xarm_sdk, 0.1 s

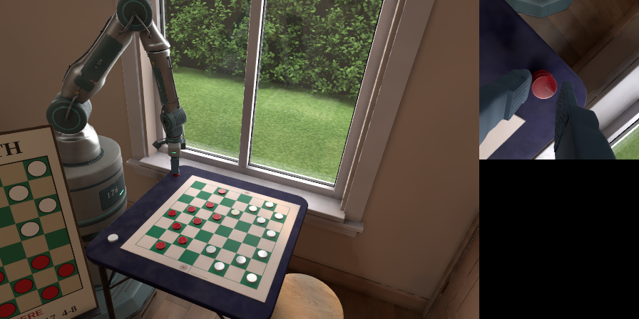R 308 226 754, -10 21 -97, -40 88 24, 33. Base. Camera 856 -853 1484, -21 84 -50, 96 28 7
arm.set_servo_cartesian([308.3, 226.4, 753.6, 166.3, -0.4, -155.5])
arm.set_gripper_position(309)
base.move(0.0, 0.0, 0.0)

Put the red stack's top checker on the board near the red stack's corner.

arm.set_servo_cartesian([308.5, 227.0, 743.7, 166.3, -0.5, -155.0])
